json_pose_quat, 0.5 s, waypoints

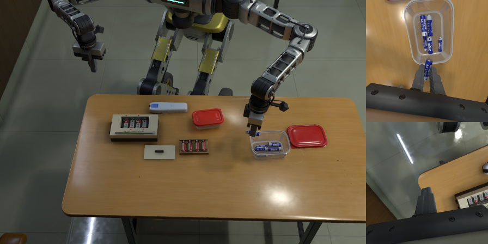R 399 -235 677, 0 0 -100, -16 99 0, 0. L 433 429 617, 6 0 -100, 99 8 6, 13. Base. Camera 1350 530 1755, -59 -24 -77, -36 93 -1
{"right": {"position": [0.399, -0.235, 0.677], "rotation": [0.002, -0.081, 0.997, -0.001], "gripper": 0.000}, "left": {"position": [0.433, 0.429, 0.617], "rotation": [0.024, 0.678, 0.735, 0.020], "gripper": 0.013}, "base": [0.000, 0.000, 0.000]}

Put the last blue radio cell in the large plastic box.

{"left": {"position": [0.415, 0.517, 0.604], "rotation": [-0.001, 0.549, 0.836, -0.003], "gripper": 0.000}}
